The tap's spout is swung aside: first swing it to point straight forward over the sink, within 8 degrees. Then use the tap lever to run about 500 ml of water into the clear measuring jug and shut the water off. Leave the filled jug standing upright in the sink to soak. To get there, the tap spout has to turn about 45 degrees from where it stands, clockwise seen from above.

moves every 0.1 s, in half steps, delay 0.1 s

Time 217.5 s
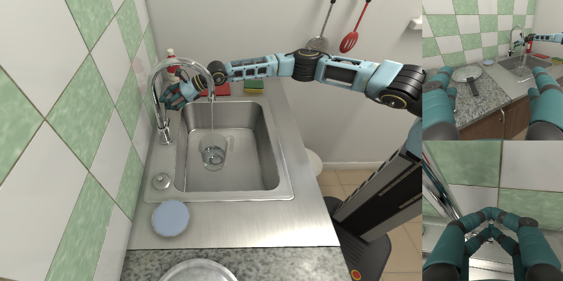C550 R449636413413547487485500599000t519496629i519502629m481503631r481492630e574603421 L621597249411510545546505589112t519566631i519434631m481434631r481566631e713649251

R478474496501502497500
R484474495
R487476493499502504500
R494476495
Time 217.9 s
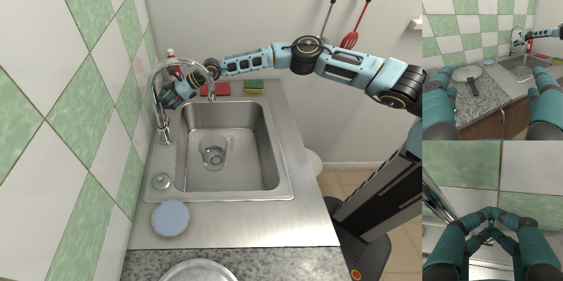C550 R447635413416553487485500599000t520496630i519503630m481502630r481492630e568592414 L621597249411510545546505589112t519566631i519434631m481434631r481566631e713649251

Ri500479486
hold
Ri500479487m500476485
Rt499511494i500481489m500478487r500521489
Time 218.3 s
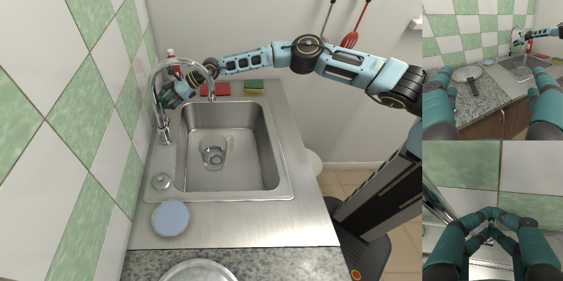C550 R447635413416553487485501599000t520495630i519503630m481502630r481491630e568591414 L621597249411510545546505589112t519566631i519434631m481434631r481566631e713649251

R498478494t499496502i500498499m500495499r500505499
R501478496t499468507i500534507m500534507r500470507
R506480498t499446503i500556503m500556503r500450503e512510517 Le502500499
R507496487499500504500t500448500i500559500m500560500r500442498e514524519
